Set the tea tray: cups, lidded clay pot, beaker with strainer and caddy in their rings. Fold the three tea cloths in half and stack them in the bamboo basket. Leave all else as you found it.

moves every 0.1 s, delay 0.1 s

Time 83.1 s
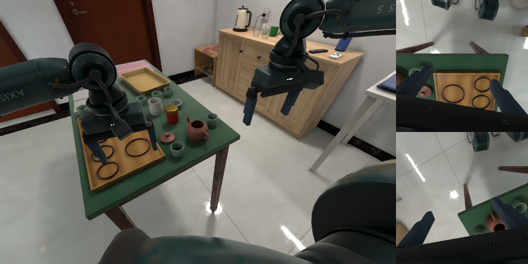C542 R543561336499600500407499464110e605496295 L456575317500600501407500464110e395529274 E479542

hold
E509499
E532497
E566495
E599492
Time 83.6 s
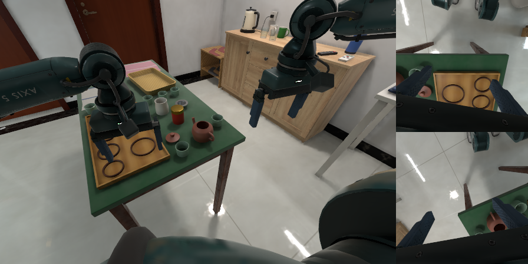C542 R546561335499600500406499467110e607496291 L459575319500600501406500467110e396529277 E485542

E625491
E638489
E637490
E620491
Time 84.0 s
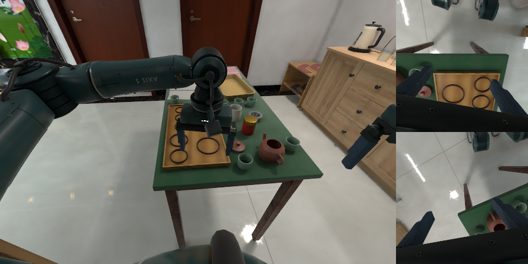C540 R587567297499600501401499515110e619502230 L502581324500600501401500515110e427535317 E517539

E591493
hold
hold
hold
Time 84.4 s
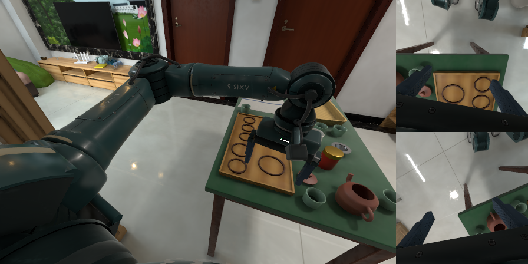C538 R612567252500600501417499556110e614502177 L547582313501600501417500556110e476535338 E534538

hold
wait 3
E504500
E522504
E552510
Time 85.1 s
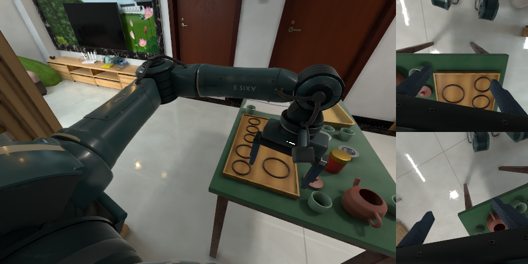C538 R613567252500600501418499558110e613502177 L549582314501600501418500557110e479535341 E535538

E585516
E608520
E614521
E598519
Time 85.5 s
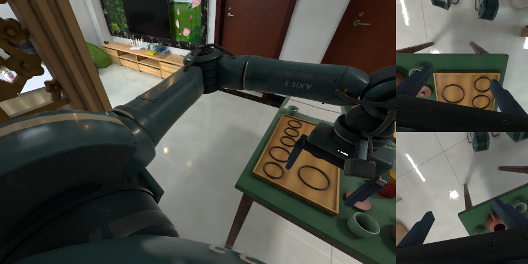C540 R612566222500600501433499575110e595501149 L564581297501600500433500575110e502534339 E551541

E566513
hold
hold
hold
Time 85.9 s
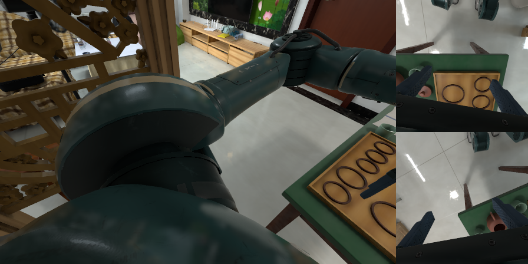C544 R605565183500600501467499594110e561500122 L589579270501600500467500594110e547533333 E571545

hold
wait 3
E492501
E474503
E449506
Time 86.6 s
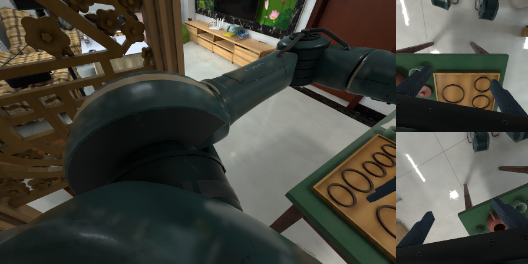C545 R603565180500600501470499595110e558500121 L590579268501600500470500595110e550533331 E572545

E422509
E396512
E373515
E352517
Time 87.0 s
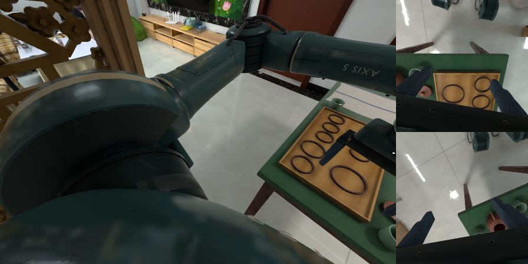C547 R614564205500600501449499586110e583499137 L581578288501600500449500586110e528531341 E556547

E336519
E326521
E322521
E323521
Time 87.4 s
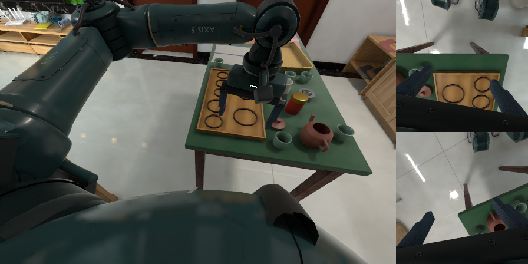C551 R606564274500600501408499539110e621499201 L531579322500600501408500539110e457532333 E512552

E329520
E340519
E357517
E378515
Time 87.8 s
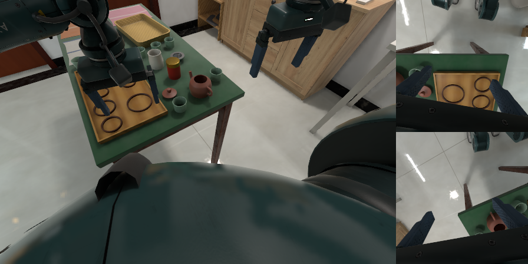C556 R545559337499600500406499466110e607494294 L458574319500600501406500466110e396527277 E475556

E403512
E430508
E459504
hold
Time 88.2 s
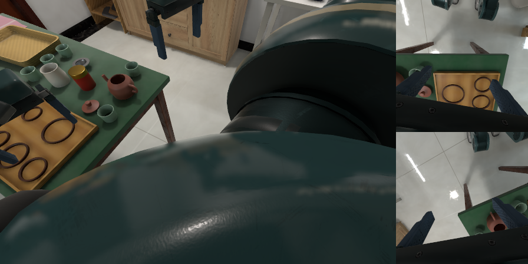C560 R487556348499600500435499424110e561492340 L419571290500600501435500424110e386524223 E447560

hold
hold
hold
hold
hold
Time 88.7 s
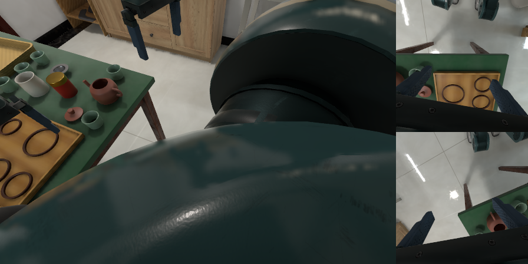C560 R477561346499600500443499418110e551496346 L415576281499600501443500418110e389529211 E445560

E499498
E489482
E471452
E450418
E435392
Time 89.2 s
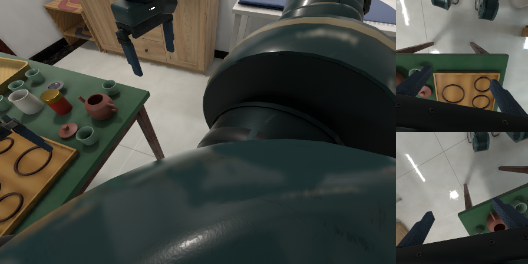C556 R475562343499600500446499416110e550497346 L416577276499600500446500416110e393530205 E441554

E430384
E437396
E455426
hold
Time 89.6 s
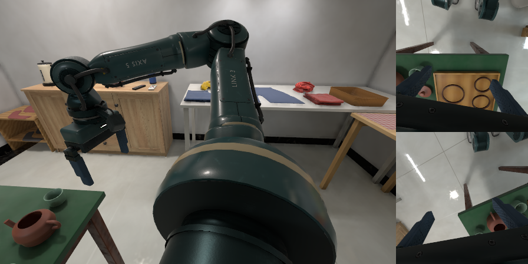C530 R445569329499600499471499404110e516504352 L406583248499600500471500404110e403537174 E425527

hold
hold
hold
hold
hold
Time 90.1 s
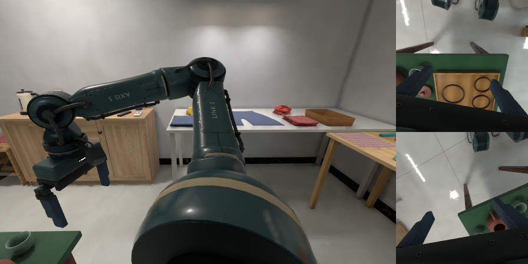C522 R434574321499600499479499402110e502509350 L402589238499600500479500402110e405542163 E422522

hold
E507501
E525503
E553507
E583511
E612515
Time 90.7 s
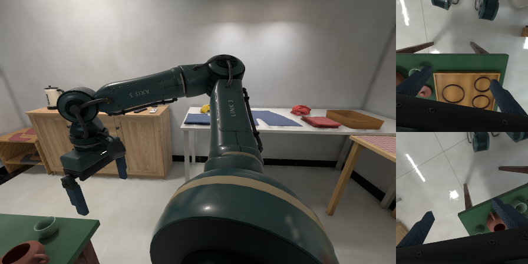C523 R442574326499600499471499404110e513509349 L403589246499600500471500404110e400542171 E432523

E636518
E654521
E665522
E668522
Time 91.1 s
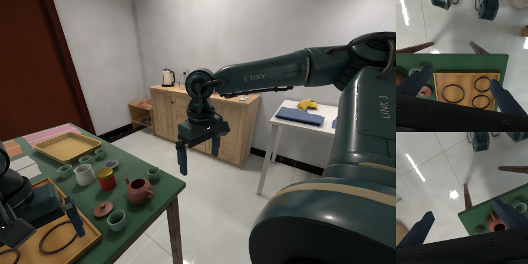C527 R502571343499600500427499432110e575506327 L428585293500600501427500432110e387539230 E462527

E663521
E650520
E630517
E604514
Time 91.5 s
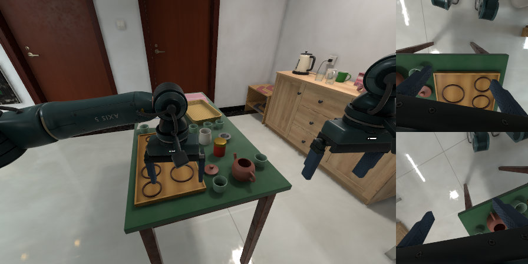C532 R577570314499600501400499496110e622505255 L488584324500600501400500495110e417538302 E501533

E573510
E542506
hold
hold
